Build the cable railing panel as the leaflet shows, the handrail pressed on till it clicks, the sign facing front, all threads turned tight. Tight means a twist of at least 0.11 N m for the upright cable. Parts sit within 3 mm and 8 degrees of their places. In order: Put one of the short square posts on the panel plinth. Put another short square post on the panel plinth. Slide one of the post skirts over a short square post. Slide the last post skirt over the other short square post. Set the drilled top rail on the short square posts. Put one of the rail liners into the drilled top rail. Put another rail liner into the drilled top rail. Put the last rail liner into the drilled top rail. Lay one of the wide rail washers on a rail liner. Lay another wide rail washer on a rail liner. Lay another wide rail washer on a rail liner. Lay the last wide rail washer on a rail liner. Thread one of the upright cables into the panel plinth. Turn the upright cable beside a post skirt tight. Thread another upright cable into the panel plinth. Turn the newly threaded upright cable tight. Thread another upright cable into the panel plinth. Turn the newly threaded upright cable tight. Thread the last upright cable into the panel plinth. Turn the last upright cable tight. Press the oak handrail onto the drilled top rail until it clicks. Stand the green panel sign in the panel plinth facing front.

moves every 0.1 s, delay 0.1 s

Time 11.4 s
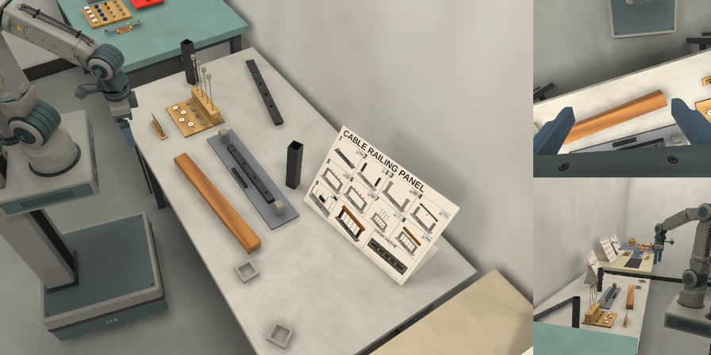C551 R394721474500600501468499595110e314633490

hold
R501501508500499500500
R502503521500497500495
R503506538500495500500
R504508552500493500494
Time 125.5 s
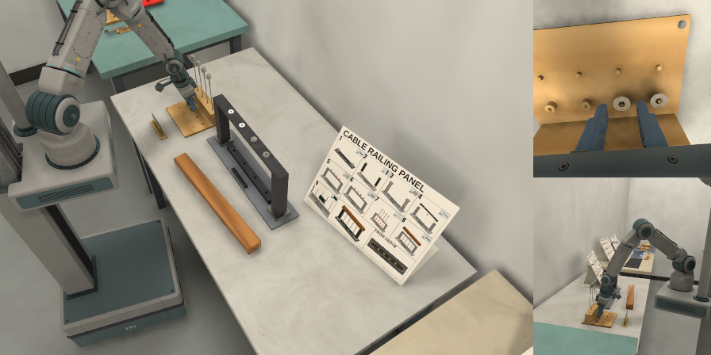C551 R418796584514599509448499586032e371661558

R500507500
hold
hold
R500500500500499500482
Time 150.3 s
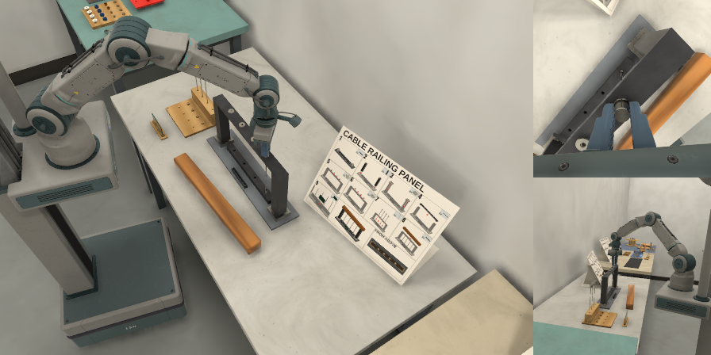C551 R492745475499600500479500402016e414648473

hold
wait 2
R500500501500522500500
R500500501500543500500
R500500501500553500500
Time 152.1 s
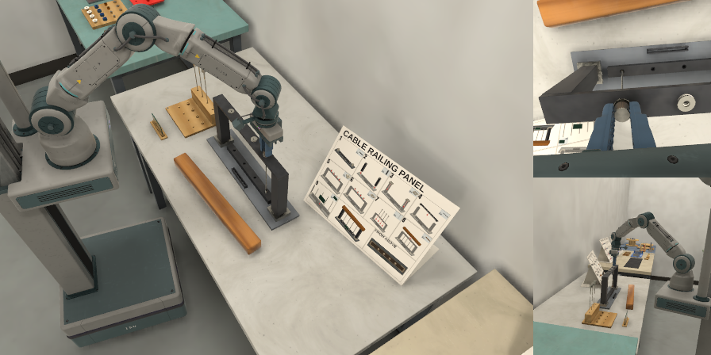C551 R493745475500600501456499590016e415650492

R501500500500555500500
R500500500500555500500
R500500500500554500500
R500500500500554500500
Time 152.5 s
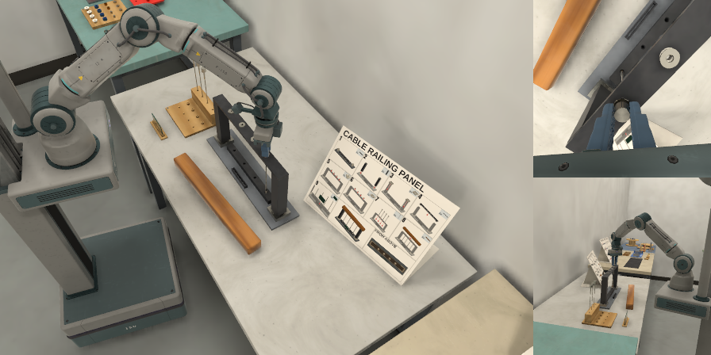C551 R493745475500600501533499595016e416653499

R500500500499554500500
R500500500499554500500
R500500500500555500500e502510517
R500500500500555500500
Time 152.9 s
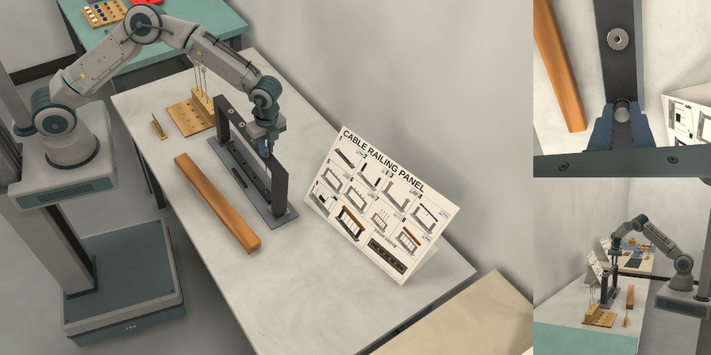C551 R493745475500600501590500544016e417655505

R500500500499554500500
R500500500499554500500
R500500500500555500500
R500500500500555499500
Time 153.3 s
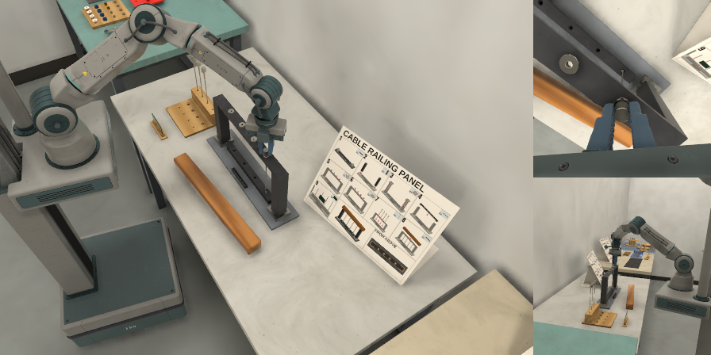C551 R493745475500600501595501468016e418660511

R500500500499554500500e502513514
R500500500500554500500
R500500500500554500500
R500500500500555500500
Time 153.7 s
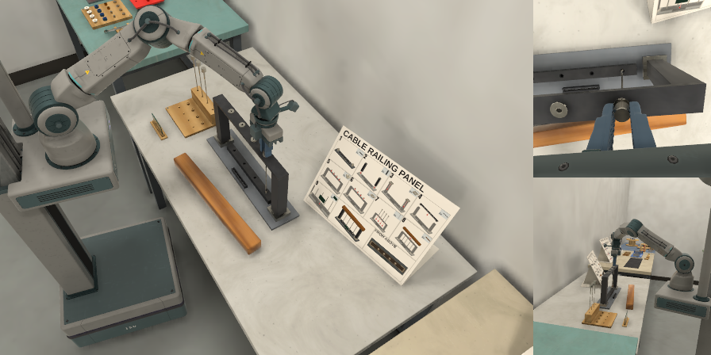C551 R493745475500600501544501410016e419665516

R500500500499551500500
R500500500499533500500e501509508
hold
hold
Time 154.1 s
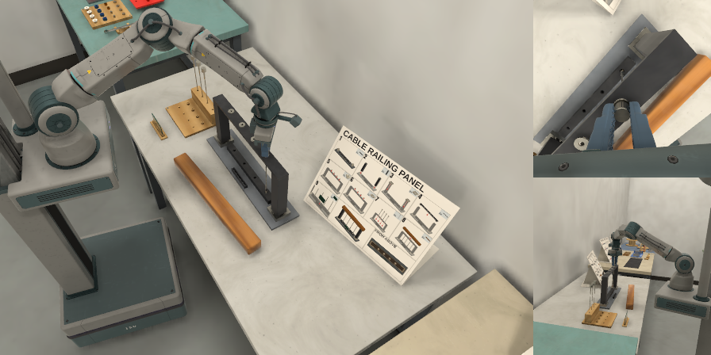C551 R493745475500600501478501402016e420668519

hold
R500500500500500500512
hold
hold
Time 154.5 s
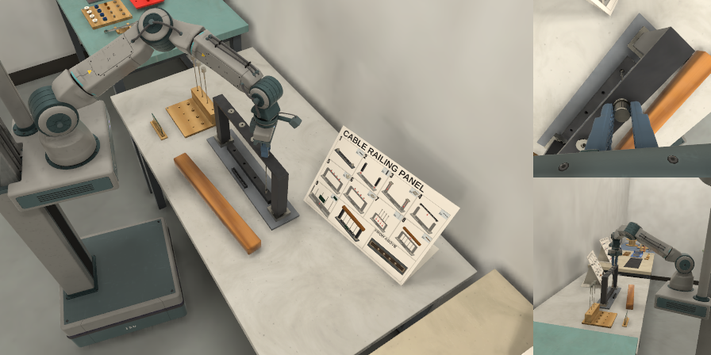C551 R493745476500600502477501403029e420669519

hold
R499501500499487500500
R499501500500464500500
R500500500500446500500
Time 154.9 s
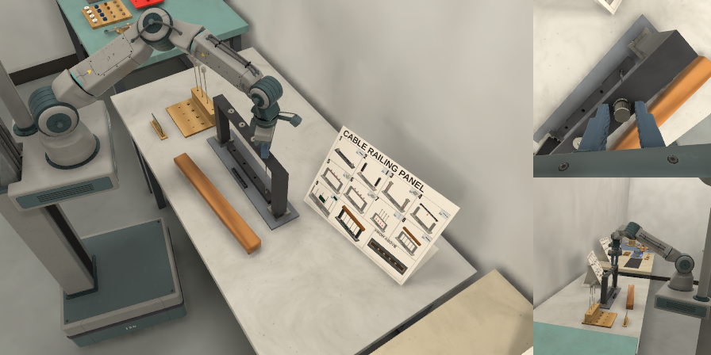C551 R493745476500600501490501401028e419668519

R500499499500440500500e498488490
R501499500500439500500
R501500500500440500500
R500500499500440500500
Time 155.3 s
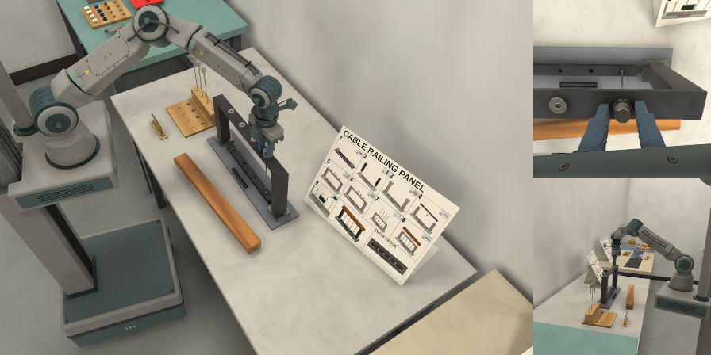C551 R493745476500600500569500427028e418663515

R500500499500439500500e498490487
R500499500500439501500
R500499500500440501500
R501499500500440500500
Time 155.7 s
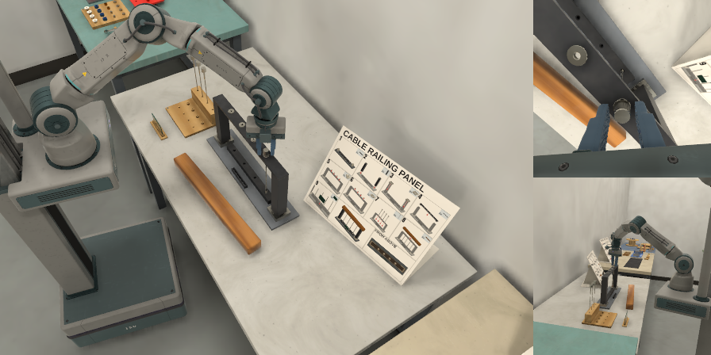C551 R493745475500600500600500506028e417659509

R501500500500439500500
R500500501500439500500e498491486
R500500501500440501500
R500500500500440501500
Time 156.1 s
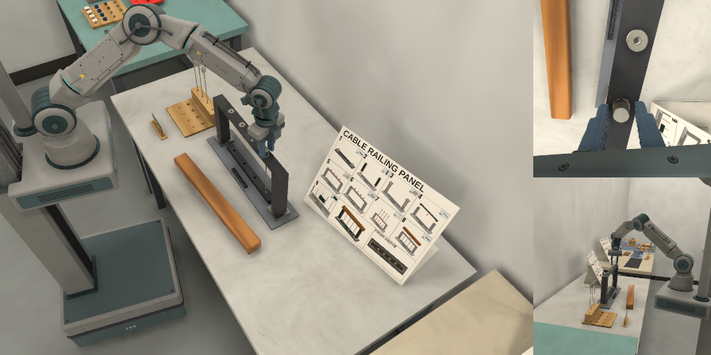C551 R493745475501600500559500580028e416654503

R501500500500439500500
R500499500500439500500
R499500501500440500500e498494485
R499499501500440501500
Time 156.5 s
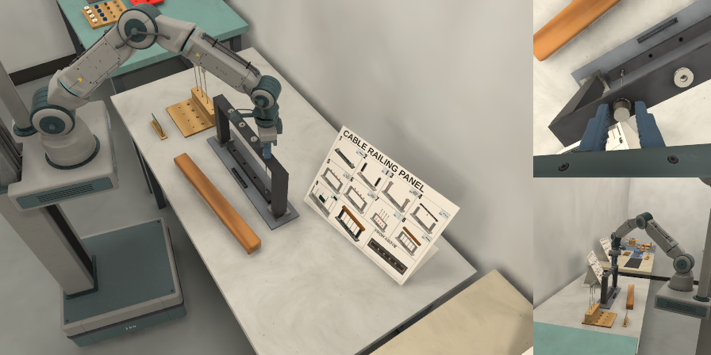C551 R493745475501600500476500597028e416651495

R499500500500440501500
R500500500500440500500
R500500500500439500500
R500500500500439500500e499498485
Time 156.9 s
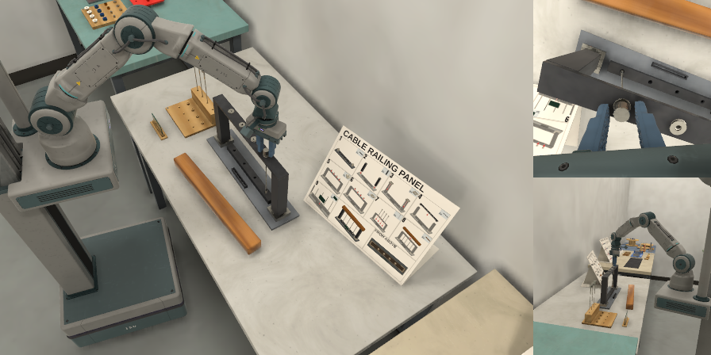C551 R493745476500600500410500544028e415649488

R499500500500440500500
R499500500500440500500
R499499500500440500500
R500500499500439501500
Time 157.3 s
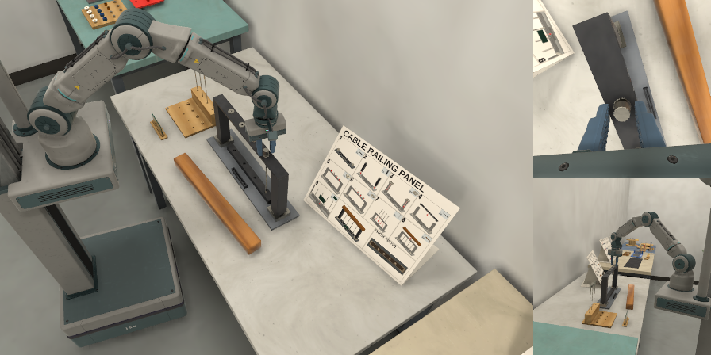C551 R493745476500600500409500459028e415648482

R500500500500439501500
R500500500500447500500
R500500500500461500500
R499500499500470500500
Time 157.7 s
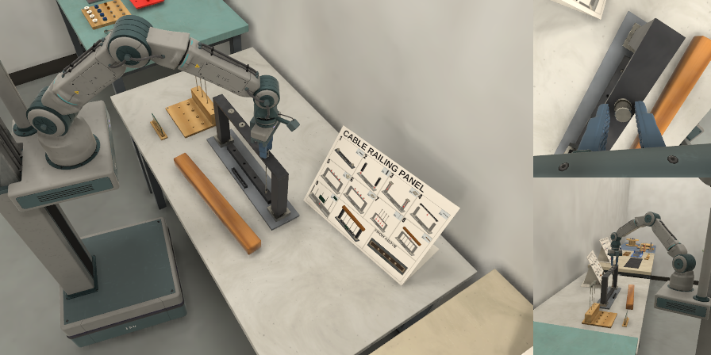C551 R492745475499600500466500406028e414648474

R500500500501473500500e499502485
R500500500501475500500e499505472
R500500499500484500500e500506474
hold
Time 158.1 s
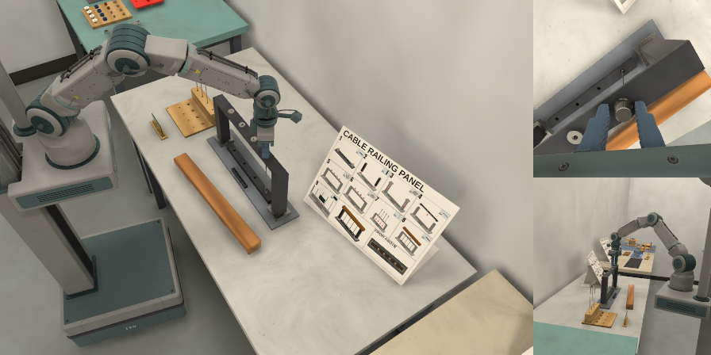C551 R492745476499600500503500400028e414650467

hold
hold
R500500500500500500479
hold
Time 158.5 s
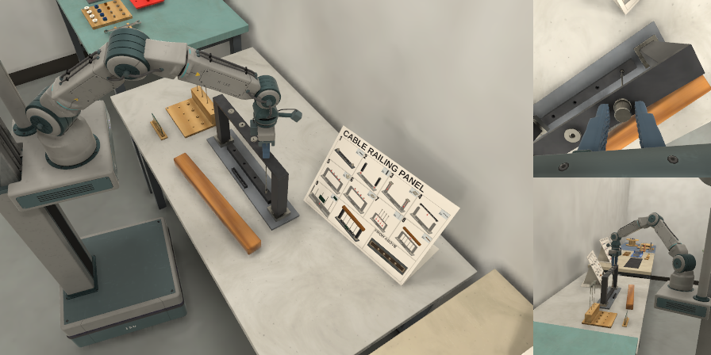C551 R492745475499600500505500400028e414650464

Re500502495
hold
R500499500501503500500
R500499501500521500500
